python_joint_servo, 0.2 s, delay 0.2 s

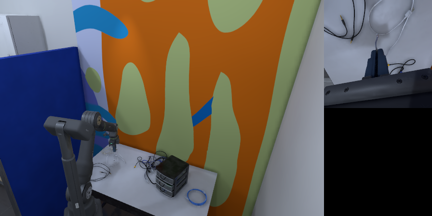R joints 30 39 84 0 57 91, 504 -280 163, 0 0 -100, 86 -51 0, 3. Camera -946 -96 1227, 84 -35 -42, -37 -93 4
arm.servo_j([0.524, 0.674, 1.466, -0.002, 1.002, 1.589])
arm.gripper.move(0.003)

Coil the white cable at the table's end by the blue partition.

arm.servo_j([0.510, 0.688, 1.464, -0.003, 0.991, 1.707])
arm.gripper.move(0.004)
